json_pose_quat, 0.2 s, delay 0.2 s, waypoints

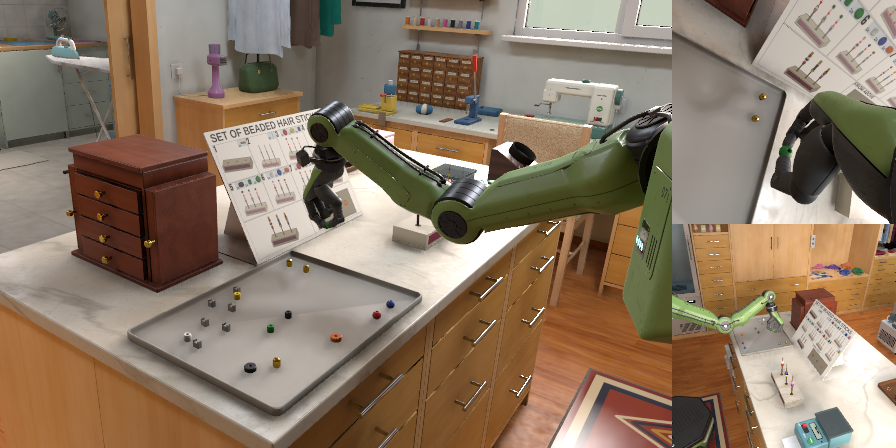R 580 -417 110, -43 8 -90, 69 -62 -38, 3, tips 18 34 106, 19 59 108, 6 44 64, -10 41 58. Base. Camera 334 673 551, 20 -91 -36, -97 -23 4
{"arm": {"position": [0.580, -0.417, 0.110], "rotation": [0.131, -0.881, -0.417, 0.182], "gripper": 0.003, "thumb": [0.018, 0.034, 0.106], "index": [0.019, 0.059, 0.108], "middle": [0.006, 0.044, 0.064], "ring": [-0.010, 0.041, 0.058]}, "base": [0.000, 0.000, 0.000]}

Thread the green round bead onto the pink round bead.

{"arm": {"position": [0.538, -0.511, 0.131], "rotation": [0.130, -0.932, -0.286, 0.181], "gripper": 0.000, "thumb": [0.018, 0.034, 0.104], "index": [0.018, 0.055, 0.106]}}
